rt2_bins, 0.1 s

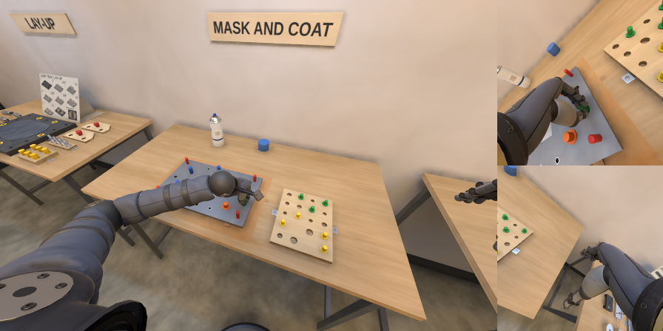R 460 -370 278, 0 0 -100, 100 0 0, 96, tips 15 -12 123, 21 106 124, 4 106 125, -13 107 122, -28 104 102. L 520 170 49, 0 -1 -100, -100 9 0, 4, tips 15 -36 124, 24 -53 125, 6 -56 125, -10 -43 56, -22 -41 51. Base. Head 18 41. Camera 130 26 595, 72 23 -66, 31 -95 0

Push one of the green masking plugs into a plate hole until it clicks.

0 128 128 128 128 128 128 0 128 128 128 128 128 128 128 128 128 128 128 128 128 128 128 128 128 127 128 128 128 255 128 128 128 128 128 128 128 128 128 128 128 128 128 128 128 128 128 128 128 128
